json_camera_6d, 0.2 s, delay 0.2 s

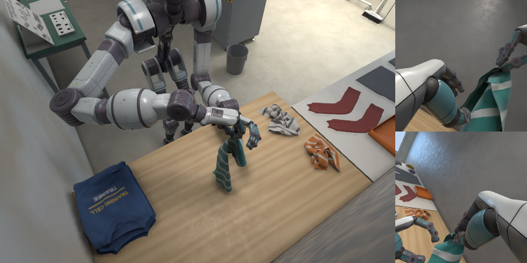R 145 6 930, 44 57 70, 88 -12 -46, 0, tips 21 44 154, 30 61 154, 7 61 153. L 197 57 1067, -20 89 -40, -81 8 58, 45, tips 22 -25 153, 30 -90 155, 6 -90 154. Base. Camera 1971, 0 -56 -83
{"right": {"position": [0.145, 0.006, 0.930], "rotation": [0.181, -0.816, 0.549, 0.878, -0.117, -0.464], "gripper": 0.000, "thumb": [0.021, 0.044, 0.154], "index": [0.030, 0.061, 0.154], "middle": [0.007, 0.061, 0.153]}, "left": {"position": [0.197, 0.057, 1.067], "rotation": [-0.555, -0.440, -0.706, -0.808, 0.084, 0.583], "gripper": 0.045, "thumb": [0.022, -0.025, 0.153], "index": [0.030, -0.090, 0.155], "middle": [0.006, -0.090, 0.154]}, "base": [0.000, 0.000, 0.000]}

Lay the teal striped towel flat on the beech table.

{"right": {"position": [0.145, 0.006, 0.930], "rotation": [0.181, -0.816, 0.549, 0.878, -0.117, -0.464], "gripper": 0.000, "thumb": [0.025, 0.076, 0.141], "index": [0.029, 0.042, 0.146], "middle": [0.007, 0.054, 0.150]}, "left": {"position": [0.198, 0.060, 1.063], "rotation": [-0.556, -0.440, -0.705, -0.808, 0.084, 0.583], "gripper": 0.044, "thumb": [0.022, -0.025, 0.154], "index": [0.030, -0.091, 0.155], "middle": [0.006, -0.090, 0.154]}, "base": [0.000, 0.000, 0.001]}
